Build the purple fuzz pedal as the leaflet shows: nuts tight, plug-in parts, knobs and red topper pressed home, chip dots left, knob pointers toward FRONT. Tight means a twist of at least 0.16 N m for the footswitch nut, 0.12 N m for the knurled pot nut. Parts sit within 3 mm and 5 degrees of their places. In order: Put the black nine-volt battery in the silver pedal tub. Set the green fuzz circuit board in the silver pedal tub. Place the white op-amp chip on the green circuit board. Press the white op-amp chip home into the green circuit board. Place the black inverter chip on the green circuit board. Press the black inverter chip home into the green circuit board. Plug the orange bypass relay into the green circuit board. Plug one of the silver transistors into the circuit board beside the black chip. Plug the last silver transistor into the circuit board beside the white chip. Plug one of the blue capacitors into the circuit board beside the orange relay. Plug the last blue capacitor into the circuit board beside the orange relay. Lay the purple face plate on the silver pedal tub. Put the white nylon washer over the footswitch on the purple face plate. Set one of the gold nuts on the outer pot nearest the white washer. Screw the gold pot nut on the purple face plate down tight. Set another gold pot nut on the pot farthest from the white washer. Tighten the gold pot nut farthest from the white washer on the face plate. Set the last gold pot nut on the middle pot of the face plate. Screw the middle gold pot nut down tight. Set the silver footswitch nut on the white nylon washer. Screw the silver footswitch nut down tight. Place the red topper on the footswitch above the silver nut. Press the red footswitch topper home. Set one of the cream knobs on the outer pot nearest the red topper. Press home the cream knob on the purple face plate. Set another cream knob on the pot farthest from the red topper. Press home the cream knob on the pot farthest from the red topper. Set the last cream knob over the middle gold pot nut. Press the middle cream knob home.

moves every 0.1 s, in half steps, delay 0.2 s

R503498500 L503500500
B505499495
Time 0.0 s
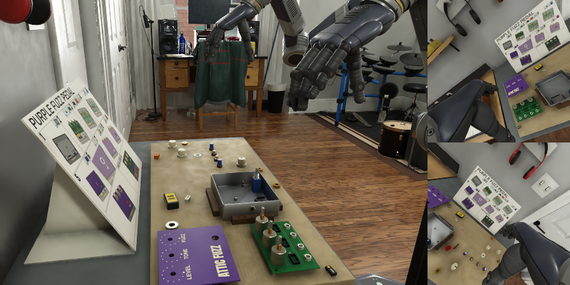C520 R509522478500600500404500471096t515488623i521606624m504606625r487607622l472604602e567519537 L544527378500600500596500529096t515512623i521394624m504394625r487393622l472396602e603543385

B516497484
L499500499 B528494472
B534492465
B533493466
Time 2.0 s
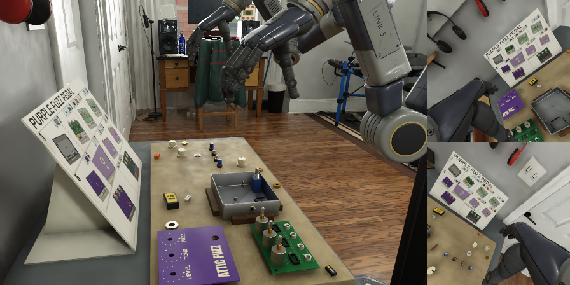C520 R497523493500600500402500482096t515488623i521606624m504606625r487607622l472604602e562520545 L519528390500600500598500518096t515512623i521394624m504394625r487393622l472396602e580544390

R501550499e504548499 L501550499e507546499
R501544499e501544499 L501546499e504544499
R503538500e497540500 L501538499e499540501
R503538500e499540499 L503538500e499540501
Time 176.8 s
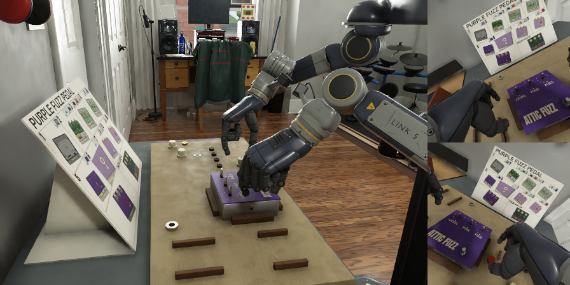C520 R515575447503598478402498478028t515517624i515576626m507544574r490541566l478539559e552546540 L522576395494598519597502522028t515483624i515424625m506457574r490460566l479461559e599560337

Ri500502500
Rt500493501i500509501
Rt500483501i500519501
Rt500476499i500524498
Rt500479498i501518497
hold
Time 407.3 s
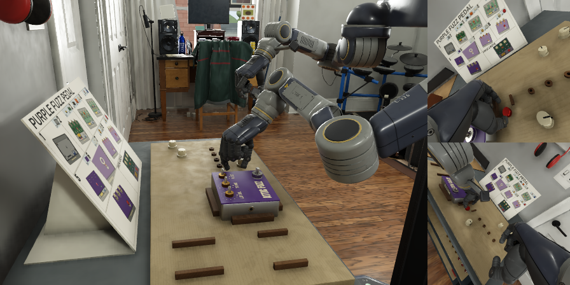C520 R527557510498600498419497442018t517524606i517570608m506544574r490540566l479539560e609529569 L513587449498600499593503536019t515477625i515430626m506457574r490459566l478461560e557550384

L503498497
hold
hold
R503496497
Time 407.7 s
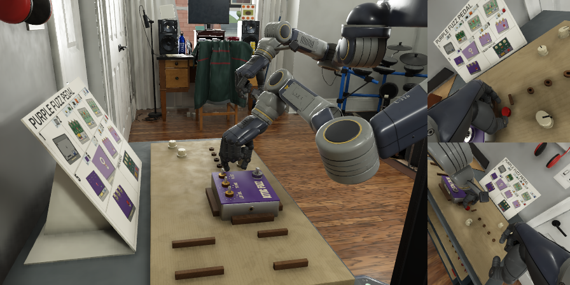C520 R527557510498600498419497442018t517524606i517570608m506544574r490540566l479539560e609529570 L513588449497600499593503535019t515477625i515430626m506457574r490459566l478461560e558551384

R504496496 L503498497
hold
hold
hold
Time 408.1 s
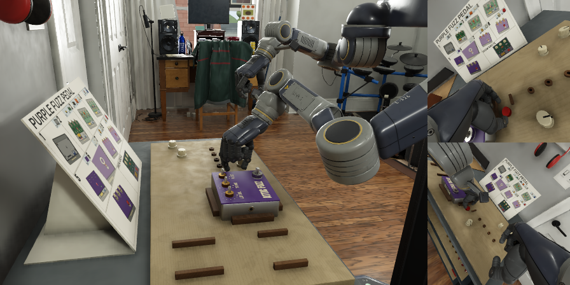C520 R527557509498600498419497442018t517524606i517570608m506544574r490540566l479539560e609528570 L513587449497600499593503535019t515477625i515430626m506457574r490459566l478461560e558551383

L501504499
L501508496
L501514496
L501518499
L501518499
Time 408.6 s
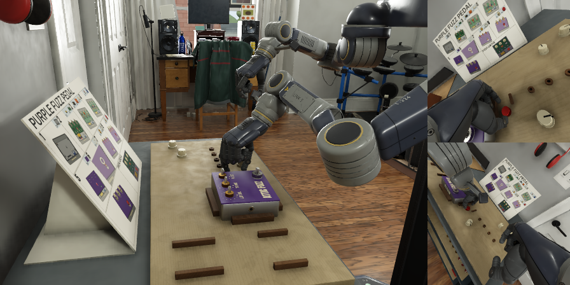C520 R527557509498600498419497442018t517524606i517570608m506544574r490540566l479539560e609528570 L513589449497600499593503535019t515477625i515430626m506457574r490459566l478461560e558551383

L503514500
L501508499500500500500
L501506499
hold
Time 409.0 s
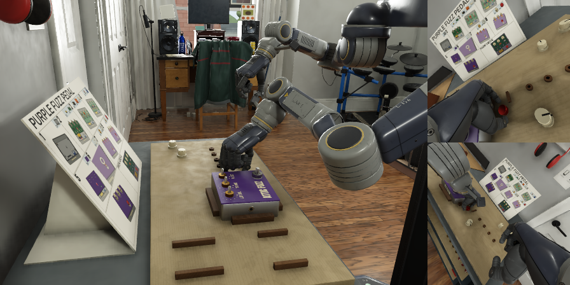C520 R527557509498600498419497442018t517524606i517570608m506544574r490540566l479539560e609528570 L513593449497600499593503535019t515477625i515430626m506457574r490459566l478461560e559553383

hold
Lt500495500i500505500
Lt500494500
Lt500494500i500506500
Lt500493500i500506500
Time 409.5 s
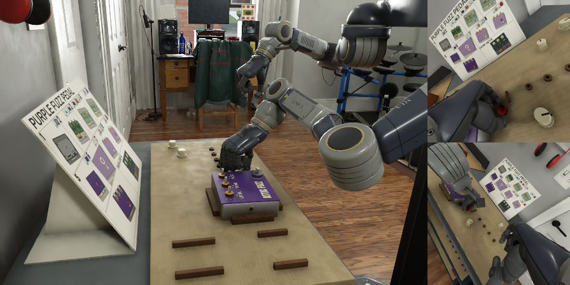C520 R527557509498600498419497442018t517524606i517570608m506544574r490540566l479539560e609528570 L513593449498600499594502535018t515477625i515431626m506457574r490459566l478461560e559553383

Lt500493500i500506500
Lt500492499
Li501505499
Lt501489497i502509497m500500498r500500498l501500498
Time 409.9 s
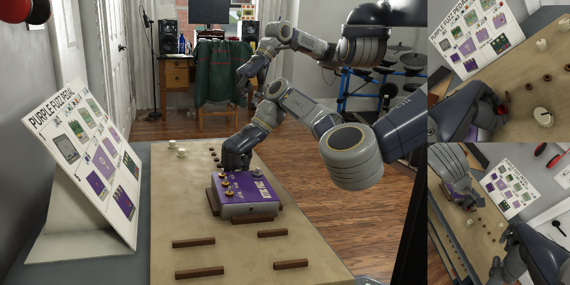C520 R527557509498600498419497442018t517524606i517570608m506544574r490540566l479539560e609528570 L514593449498600499594502535011t515473626i515438626m506457574r490459566l478461560e559553383

Lt501487496i502512496m500500497r500500497
Lm500500497l501500497
Lt501485496i501512497m500500497r500500497
L503496497m500500497r500500497l500500498
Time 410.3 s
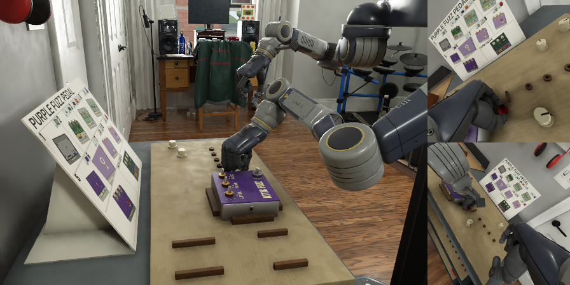C520 R527557509498600498419497442018t517524606i517570608m506544574r490540566l479539560e609528570 L513593449498600499594502535009t515472625i516439626m506457573r490459564l479461558e559553383

L503490497m500500497l500500498e494490500
L501480499t501488497i502511496m500500497r500500497l500500498
L501474499t501491498i501508497m500500497l500499498
L503476500t501492498i501507498r499499498
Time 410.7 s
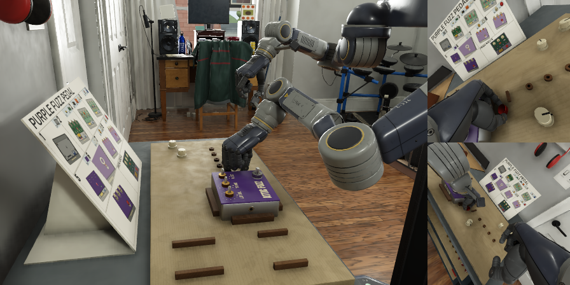C520 R527557509498600498419497442018t517524606i517570608m506544574r490540566l479539560e609528570 L514592449498600499593503535009t515471625i515439626m507456569r491460561l479460555e559553383

L503480500r499499500
L501486499m500500501l500500501
L501494499
hold
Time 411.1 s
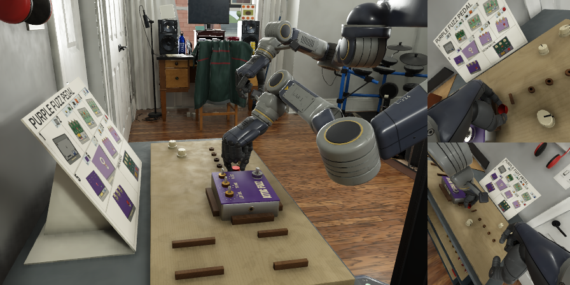C520 R527557509498600498419497442018t517524606i517570608m506544574r490540566l479539560e609528570 L514588449498600499593503535009t515471625i515438626m507456566r490459559l479459553e558551383

hold
hold
L504472496
L510444487
L525436459500502500500e495478469
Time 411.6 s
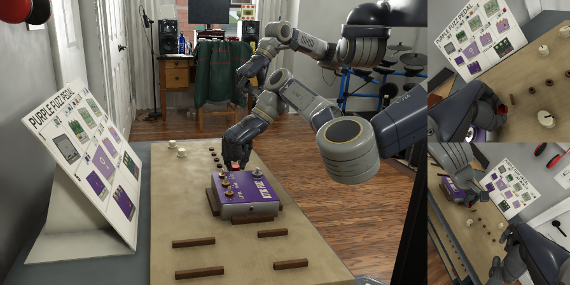C520 R527557509498600498419497442018t517524606i517570608m506544574r490540566l479539560e609528570 L514587449498600499593503535009t515471625i515438626m507456567r490459559l478460554e557550383

L539444434500504500500e505486442
L546464424i501509497r500500501e516502434
L545488428499502499500t501491498i502510497e525514437
L532508449499502499500t501490498i502511497m500499499r500499499l501500499e525516454
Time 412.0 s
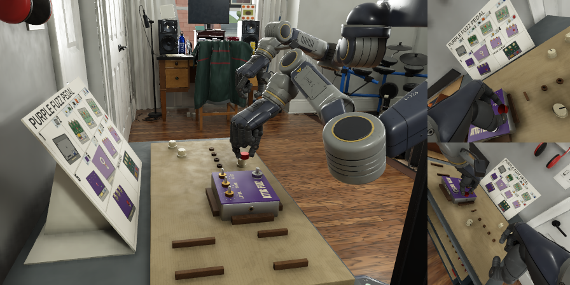C520 R527557509498600498419497442018t517524606i517570608m506544574r490540566l479539560e609528570 L519574439497600499594503534009t515471625i515438626m507456567r490459559l478460554e557547376

L517516472t501489498i502511497m500499498r500499498
L509512489i501510497m500499498r500499498l500499498
Lt501492498i501508498m500500499l500500499
Lm500501501r500500501l500500501
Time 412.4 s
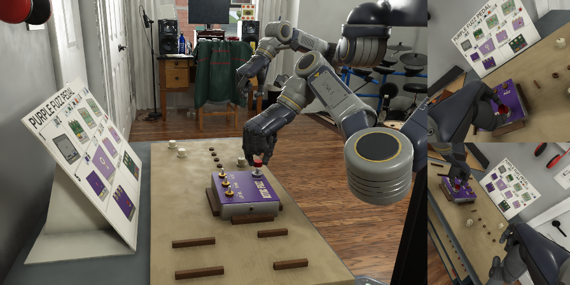C520 R527557509498600498419497442018t517524606i517570608m506544574r490540566l479539560e609528570 L525575430498600499594503533009t515471625i516438626m507455566r490458559l479459553e562550366

Lm500501502
hold
L503504497
L501508496
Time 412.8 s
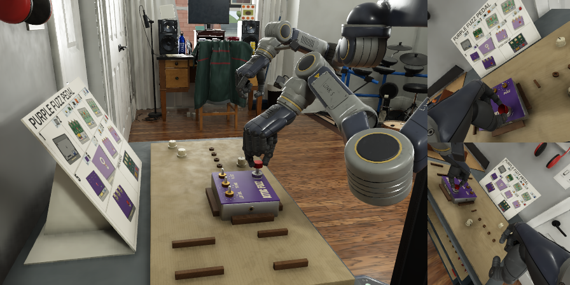C520 R527557509498600498419497442018t517524606i517570608m506544574r490540566l479539560e609528570 L525576430498600499594503533009t515471625i516438626m507456567r490458559l478459554e562550366

L500508497
L501508499
L503506500
L501504499
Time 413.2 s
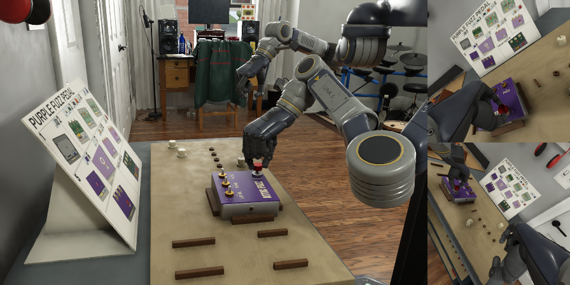C520 R527557509498600498419497442018t517524606i517570608m506544574r490540566l479539560e609528570 L525577429498600499594503533009t515471625i516438626m507456567r490458559l478459554e563551365

hold
hold
Lt500494499i500506498r500500501
Lt500498500i500502500r500500501
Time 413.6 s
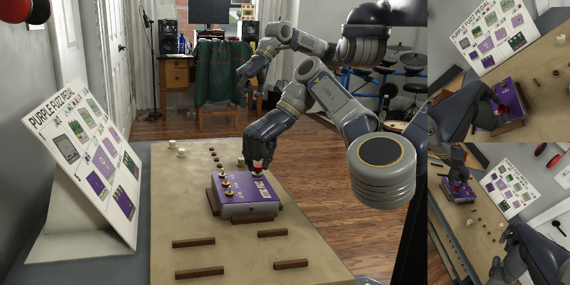C520 R527557509498600498419497442018t517524606i517570608m506544574r490540566l479539560e609528570 L525578429498600499594503533009t515471625i516438626m507456567r490458559l478459554e563552365

Lt500501500i500499500r500500499
Lt500502500i500498500r500500499
Lt500503500i500497500
Lt500504500i500496500
Lt500503499i500494499m500500502r500501503l500501502
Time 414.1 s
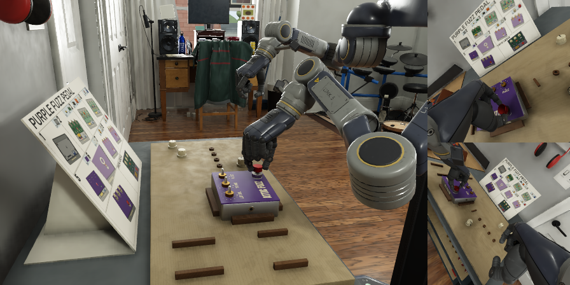C520 R527557509498600498419497442018t517524606i517570608m506544574r490540566l479539560e609528570 L525578429498600499594503533012t515473625i515436626m507456567r490458559l478459554e563552365

Lt500500499i500497499m500500505r500501505l500501504
Lm500500505r500501505
Lm500501503r500501503l501501503
Lm499500502r500500502l501500501
